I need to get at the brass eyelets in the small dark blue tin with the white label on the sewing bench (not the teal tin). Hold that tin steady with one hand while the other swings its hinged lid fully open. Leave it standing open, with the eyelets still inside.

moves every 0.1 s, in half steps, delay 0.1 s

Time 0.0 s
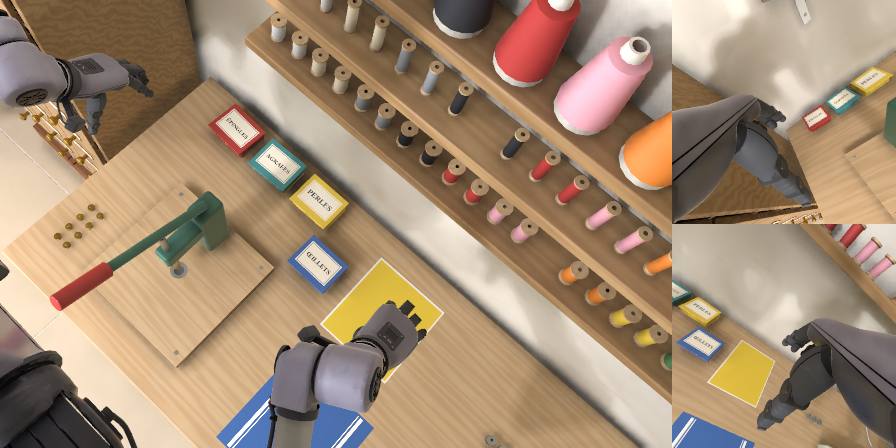C570 R539746291500600500568500573096t515488623i526605624m505606625r484606622l460602603e494725200 L429746388500600500432500427096t515512623i526395624m505394625r484394622l460398603e344741361

hold
Rm500498500
Rm500481499r501490501l500498501
Rm500456485r504458494l505476507
Rm500445462r505437467l511447495
Ri500499500m500460457r503450447l512440467
Rm500483470r501479458l507463454
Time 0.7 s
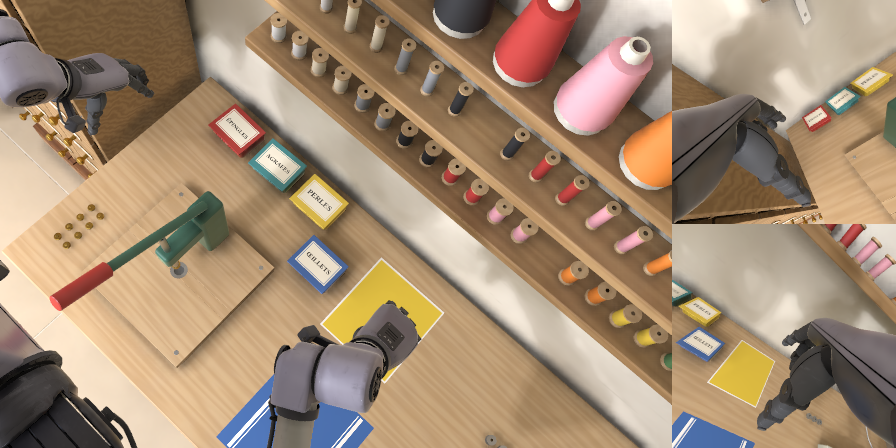C570 R539746291500600500568500573076t515488623i526605624m505552598r489549602l469559605e494725200 L429746388500600500432500427096t515512623i526395624m505394625r484394622l460398603e344741361

Rr500497480l501491467
Ri500501500m500499494r500499493l499502485
Rm500500495r500500495l500501494
Lt507496501i500497499m500499500
Lt537474501i501491496m500491499r500496499
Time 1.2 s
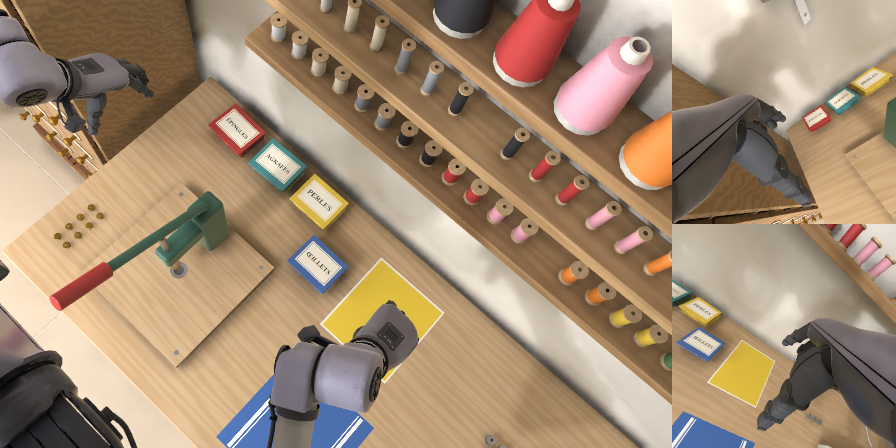C570 R539746291500600500568500573072t515488623i526605624m505543575r489539567l473538561e494725200 L429746388500600500432500427096t515512623i526394624m505394625r484394622l460398603e344741361

Rl500500499 Lt557443487i503475486m500478495r499486495l499495497
Lt549419467i504468477m500462483r497472485l498490493
Lt509413453i503471476m500465479r497470480l496483486
Lt485440465i502485486l496484484
Li500497496r499491492l498493493
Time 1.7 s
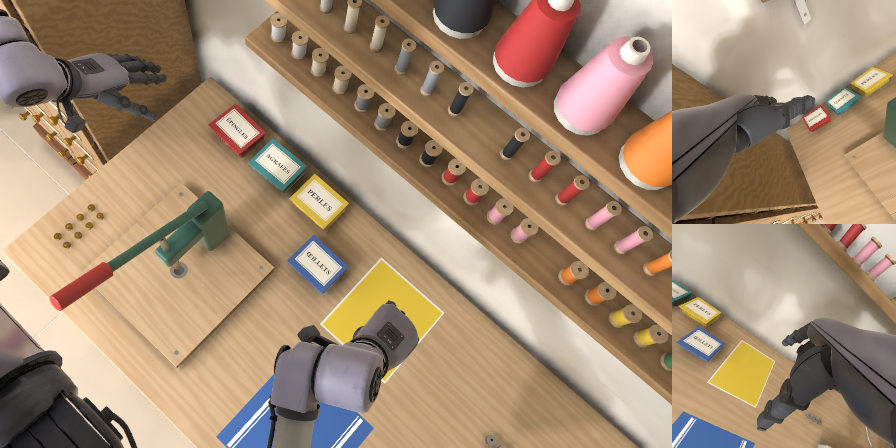C570 R539746291500600500568500573072t515488623i526605625m505543574r489540566l473538559e494725200 L429746388500600500432500427038t570407580i530358600m505350605r480360602l457382591e344741361

Lt488491497i500501501m500500501
Lt494502506i499509508m500526518r501512510l500499499
Lt491511513i498515513m500583516r506560521l506525514
Lt484517515i497524518m500606475r509598491l514567507
Lt479517511i498521513m500575444r507585449l516580472
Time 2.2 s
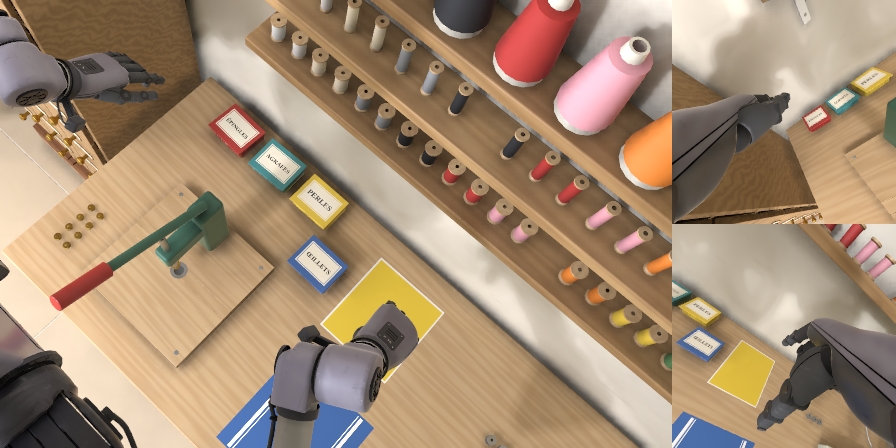C570 R539746291500600500568500573072t515488623i526605625m505543574r489540566l473538559e494725200 L429747388500600500432500427001t554406586i529371610m505409626r484399621l460397601e344741361

Lt483512506m500528451r502540440l510551450
Lt490507502i499507503r500506465
Lt496504501m500500493
Lm500499494
R500504500 L500506500l500500499
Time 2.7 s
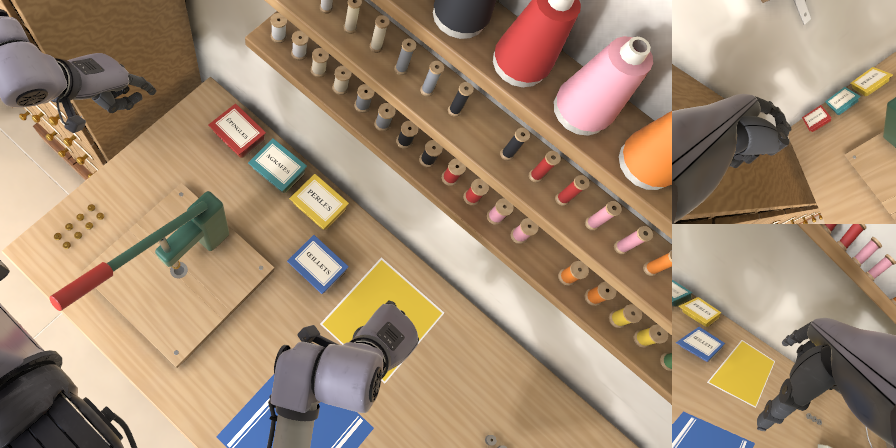C570 R539746291500600500568500573072t515488623i526605625m505543574r489540566l473538559e494725200 L429746388500600500432500427000t533422594i526390622m505460567r489463559l473464555e344741361

R500518500e500518500 L500518500e500518500
R500534500e502534500 L500534500e502536502
R500548500e498548502 L500546500e500546500
R500554500e490554505 L500552500e496546492
R498550500e492550504 L498550500e496542494
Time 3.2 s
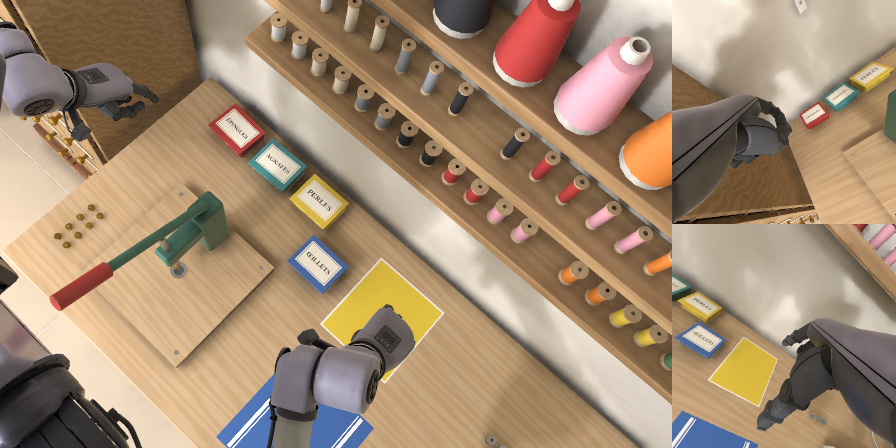C570 R540756291500600500568500573072t515488623i526605625m505543574r489540566l473538559e493735201 L429756388500600500432500427000t533422595i526390622m505460564r489463559l473464555e343750360

R500542500e500542500 L500542500e498542500
R500538500e502540500 L502538500e502540502
R500536500e504538498 L500536500e502540504
R500526500e512526495 L498526500e503536510
L500512500
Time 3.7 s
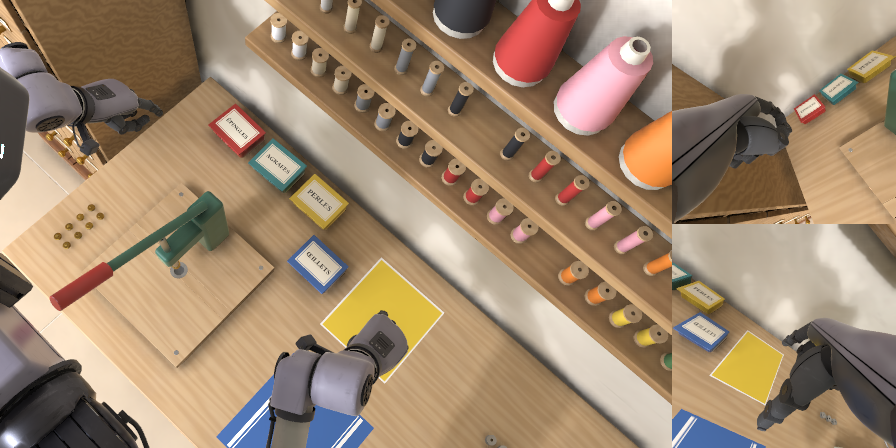C570 R539767291500600500568500573072t515488623i526605625m505543574r489540566l473538559e494746201 L429767388500600500432500427000t533422595i526390622m505460564r489463559l473464555e344761360

L502502500
R500500500
hold
hold
R500508504502500504500t500502501i500498501 L526496496493488486500
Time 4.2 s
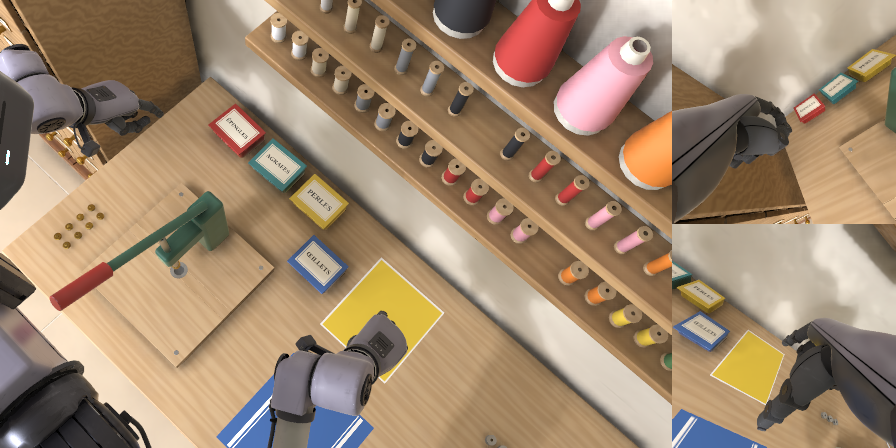C570 R539767291500600500568500573072t515488623i526605625m505543574r489540566l473538559e494746200 L429767388500600500432500427000t533422595i526390622m505460564r489463559l473464555e344762361

R499516510506498508500t500505501i499495501 L553490489486476469500
R501522516507496510500t500505501 L577484485477464455500
R501528520509496513500t500505501i500495501 L591480483467456444500
R501530524511498515500t500514503i499487502m500500498r500501498l500500498 L595480490457452443500
R501530522511498515500t500501500i500499500m500501500r500501500l500500501 L593482493451452447500
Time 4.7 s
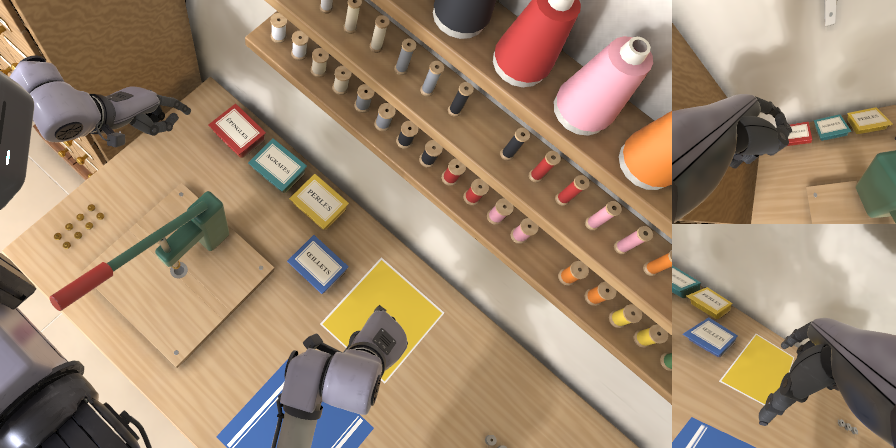C570 R539773295489599507566502575058t515496625i525596627m505543574r489540566l473538559e492750204 L451762384543588482462500408000t533422595i526390622m505460564r489463559l473464555e359770349

R501530522513498515500t500506502i500493501m500500499r500500499l500500499 L586488497449454453500
R499530522513500515500t500493499i501506499m500500501r500500501l500500501 L584494497443456455500
R499530522513500515500t500498500i500499500 L582502497438458462500
R499530524513500515500t500505501i500493501m500500498r500500498l500500499 L580510499432460468500
R501528522513500515500t500516502i499483501m500500497r500500497l500500497 L580520497429464474500
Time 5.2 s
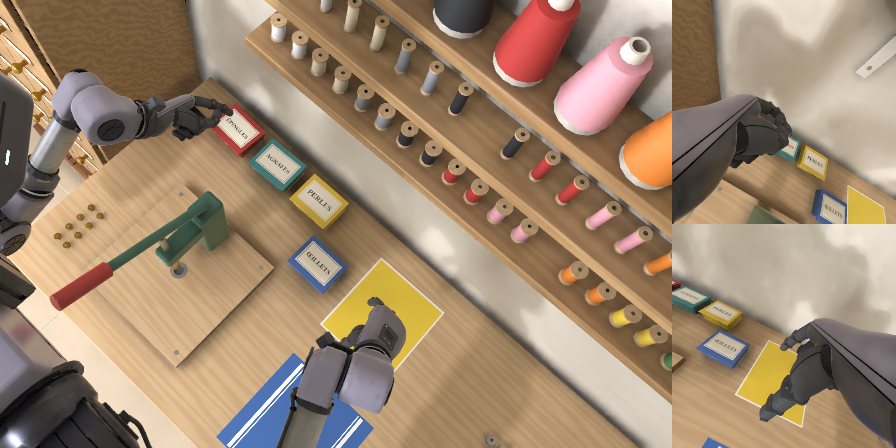C570 R538780301477596517565502576058t515496625i525594627m505544574r489540566l473538559e490753207 L473759383579554470491461409000t533422595i526390622m505460564r489463559l473464555e375772340

R501530522513502515500t500514502i499487501m500500497r500500497 L577528493425466478500
R501530522513502513500t500507501i500495500m500500497r500500497l500500498 L573536488425468486500
R499532524513502513500t500485497i502518498m500500503r500500503l500500503 L571544486420470491500
R499530524513504515500m500500504 L565548482420474499500
R499530524513504515500 L559554477420476505500
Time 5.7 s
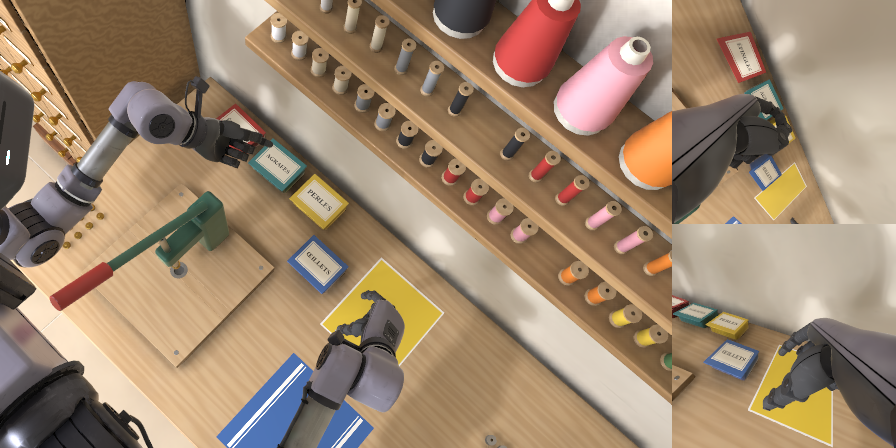C570 R538789308464589529566502575050t515502627i524591627m505543572r489540564l473537558e487758213 L495768380594518471504409458000t533422595i526390622m505460564r489463559l473464555e391770336

R501530522513504513500 L552556473421478511500
R499530522513506513500 L544558469419480517500
R499530522513506513500 L534558466420482523500
R499532522513506513500 L526558467422484527500
R499530522511506513500 L516556467424484532500
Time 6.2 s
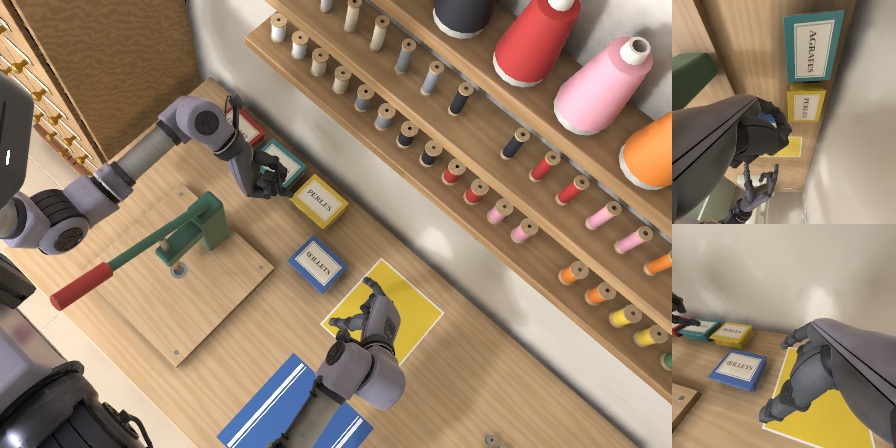C570 R537796315455579542569501572062t515494624i525598626m505544574r489540566l473538560e484762219 L508783372597514480520408534000t533422595i526390622m505460564r489463559l473464555e402765341

R497530522511508513500 L508552466426484536500
R497530520511508511500 L500544472432488536500
R495528518509506511500 L493536476438490534500
R497522514508504508500 L489526483450492529500
R497516510506504506500 L489518487463492524500
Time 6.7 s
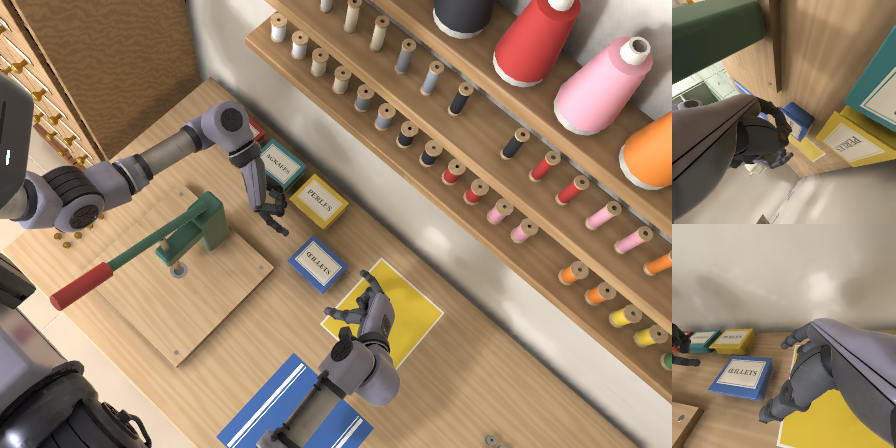C570 R536804321449568553573502568062t515494624i525598626m505544574r489540566l473538560e481765225 L508796363592533477535461585000t533422595i526390622m505460564r489463559l473464555e410757351

R498510506 L492510494479496513500
L498504498494500504500
hold
hold
R499524512500502502500
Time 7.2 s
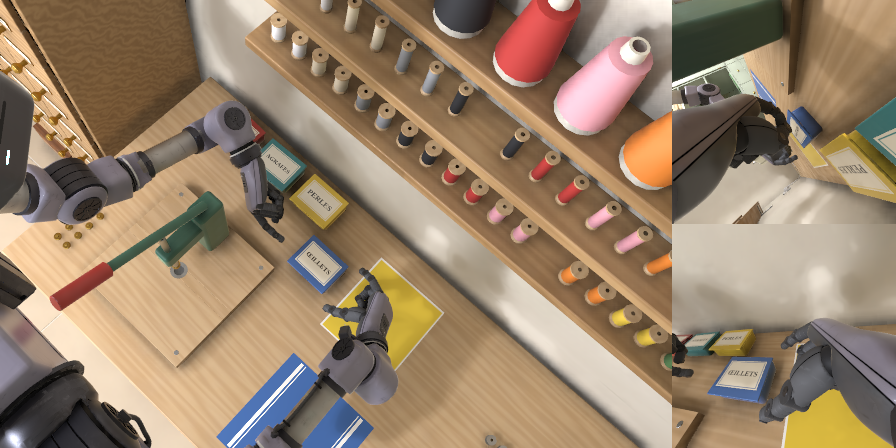C570 R536806322449567554574502567062t515494624i525598626m505544574r489540566l473538560e481766226 L507798362590536475536472589000t533422595i526390622m505460564r489463559l473464555e411756352

R497548524
R488546529
R483532523
R479526519
R481520515
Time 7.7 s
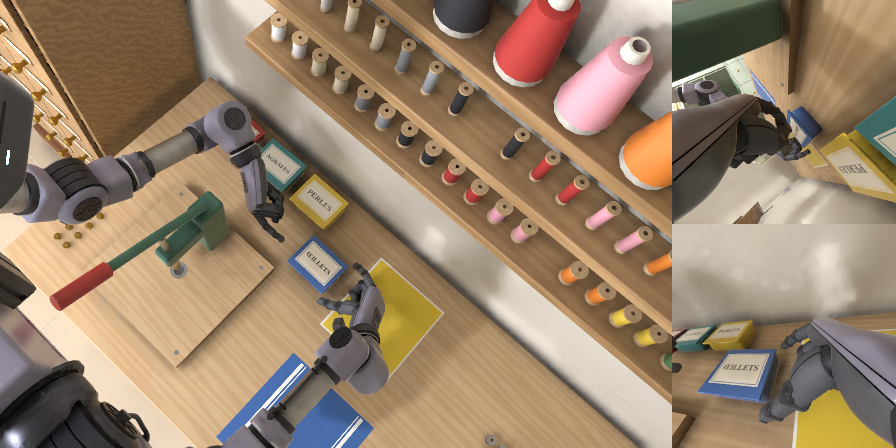C570 R533815328449566554574503567062t515494624i525598626m505544574r489540566l473538560e478769234 L507798362590536475536472589000t533422595i526390622m505460564r489463559l473464555e411756352

R487512513
R491508510
hold
hold
hold
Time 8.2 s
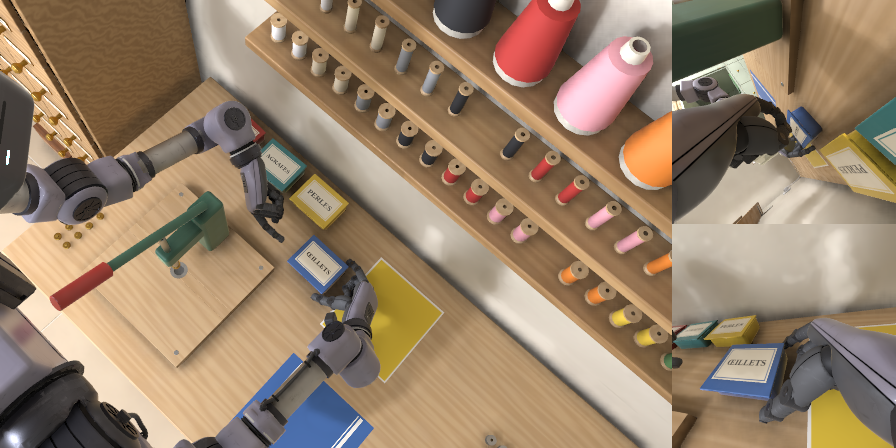C570 R531818330449567554574503567062t515494624i525598626m505544574r489540566l473538560e475770238 L507798362590536475536472589000t533422595i526390622m505460564r489463559l473464555e411756352

Rt500502500i500499500 L498510492
Rt500505500i500496500 L499518484
Rt500508500i499492500 L499524478502498500500
Rt500510500i499490500 L501524480
Rt500504500i500498500 L501526478
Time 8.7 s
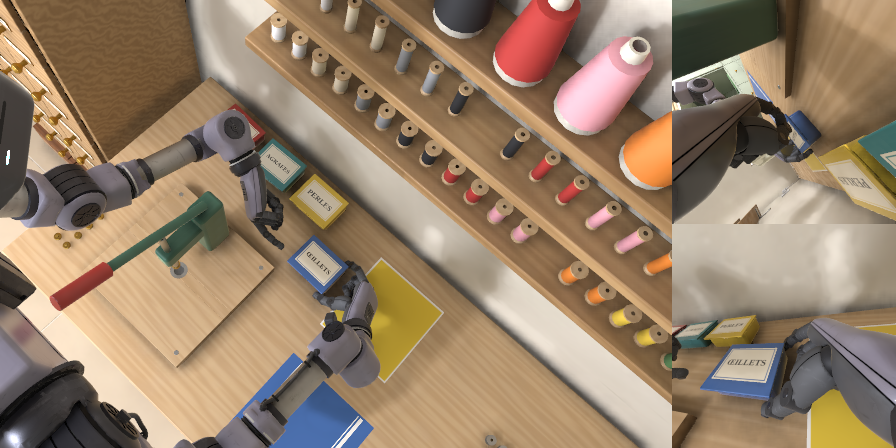C570 R531818330449567554574503567052t515501625i525592626m505544574r489540566l473538560e475770238 L507802359590537476535471589000t533422595i526390622m505460564r489463559l473464555e410757350

Rt500507500i500494500m500500499r500500499l500500499 L503528476
Rt501518500i499483500m500500497r500500497l500500497 L503526478
Rt501527498i498473498 L501520484
Rt502528497i498473497m500500497r500500497l500500497 L500510492500500502500
Rm500500497r500500497l500500498 L500506496
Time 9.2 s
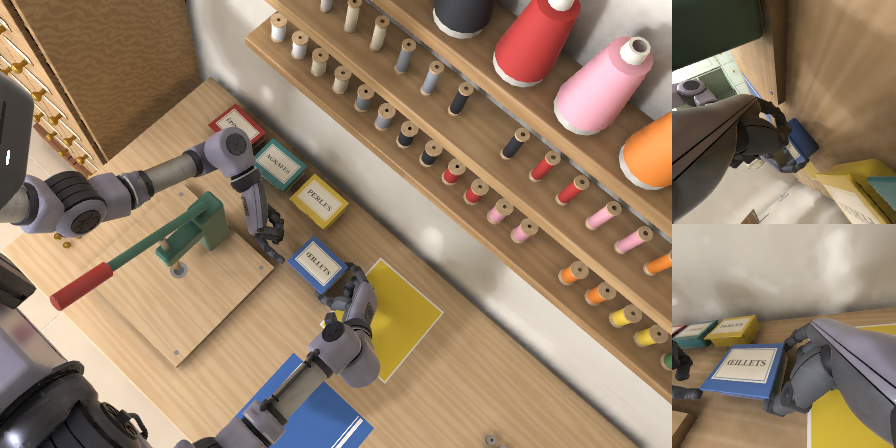C570 R531818330449567554574503567046t514505625i524589626m505544571r489540563l473538557e475770238 L508808354590537476535471589000t533422595i526390622m505460564r489463559l473464555e411758347

Rm500500497l500500498
Rm500500497r500500497l500500498
hold
Rm500500497r500501497l500501498
L502500498
Rm500500497r500501498l500501498 L509504490
L515506485500500498500
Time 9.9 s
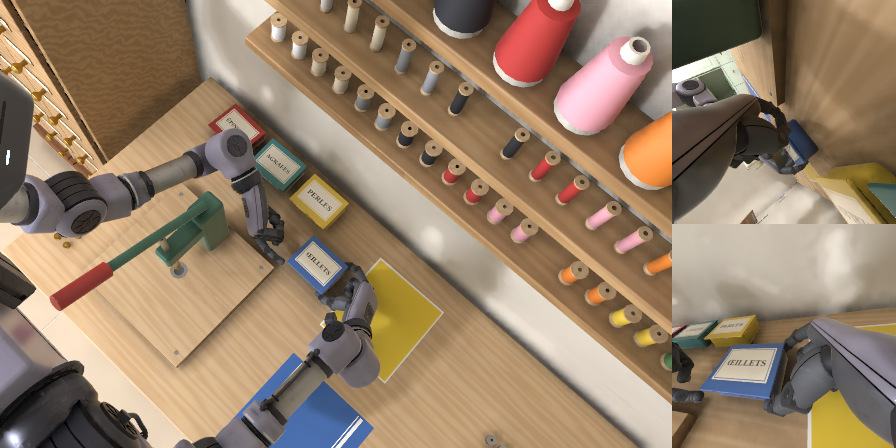C570 R530818330449567554574503567046t514505624i524589626m505544565r488541557l473538553e475770238 L508808353590537476536471589000t533422595i526390622m505460564r489463559l473464555e411758347

L517504485
Rm500501499r500501499l500501499 L515498487
L508488494
L504480498
L504470504498496500500
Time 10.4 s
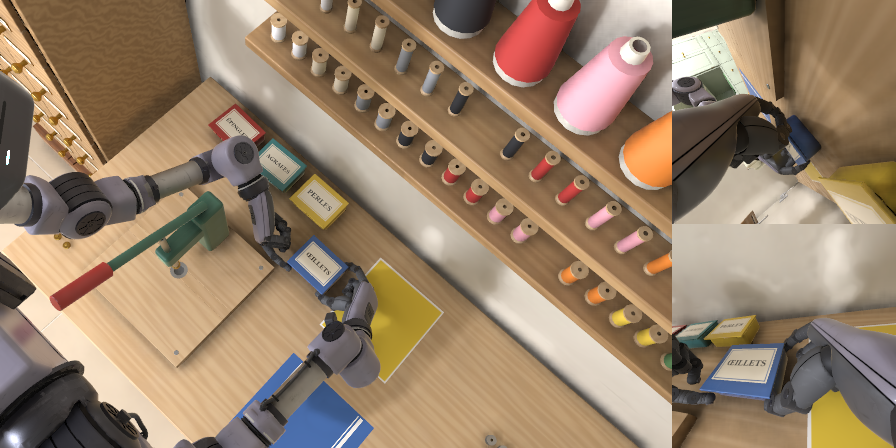C570 R531818330449567554574503567046t514505624i524589626m505545563r488543556l472540551e475770238 L511808350590537476535471589000t533422595i526390622m505460564r489463559l473464555e413757345

L507462510498494498500i500499499
L511458515498492496500
L515456519496490496500i500501500
L517458523496490496500
L518462527498490496500
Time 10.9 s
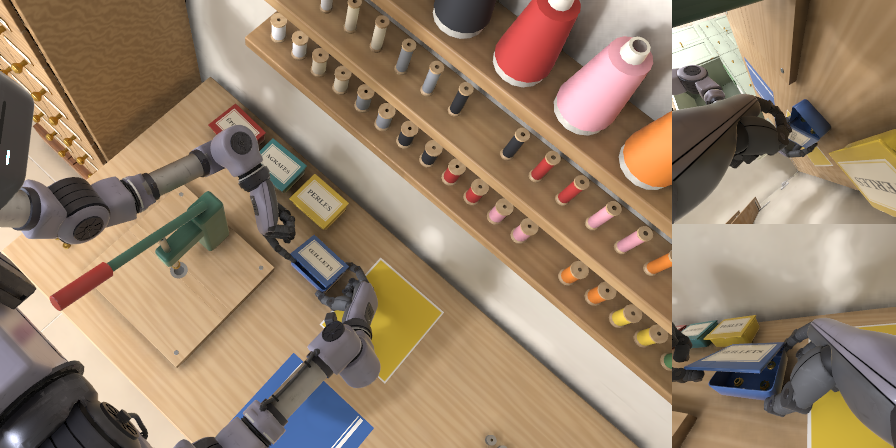C570 R531818330449567554574503567046t514506624i524589626m505545563r488543556l472540551e475770238 L514798353592534481529472591000t533422595i527389621m505460564r489463559l473464555e413758344

L520466531498490496500
L522470531498490496500
L524478533498490496500
L522484531498492496500
L520490529498492496500
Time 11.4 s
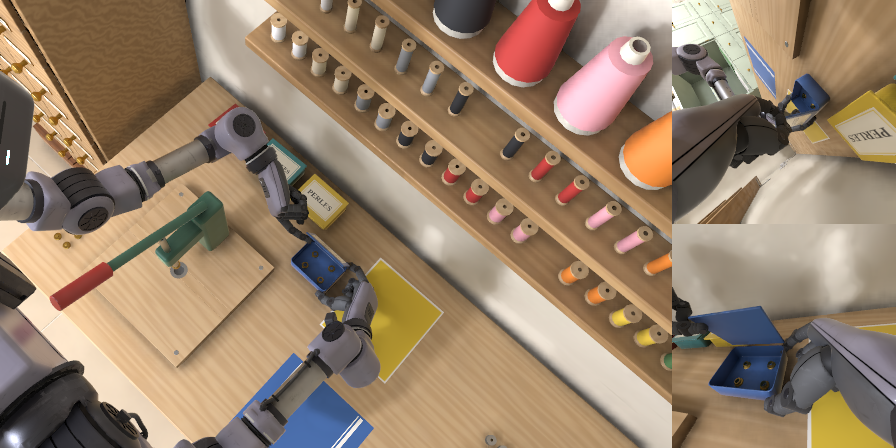C570 R531818330449567554574503567046t514506624i524589626m505545563r488543556l472540551e475770238 L520789362595531489520473594000t533422595i527389621m505460564r489463559l473464555e415755348

L519494525498492496500
L513500519
L509500513
L506500506500498500500
hold
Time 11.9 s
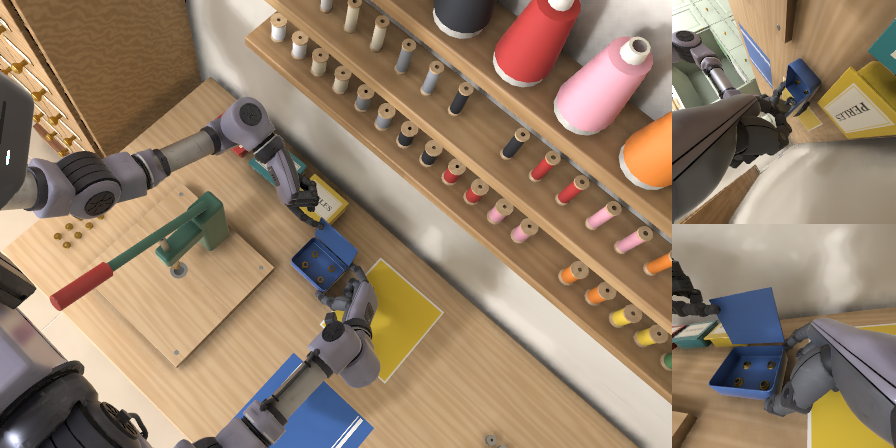C570 R531818330449567554574503567046t514506624i524589626m505545563r488543556l472540551e475770238 L524788368596528493515474595000t533422595i527389621m505460564r489463559l473464555e418750353

hold
Rt501520499i498480499 L492500496
Rt500507500i499493500 L485498491i500501501
Rt501500500i500501500 L478494493
Rt500499500 L474488496
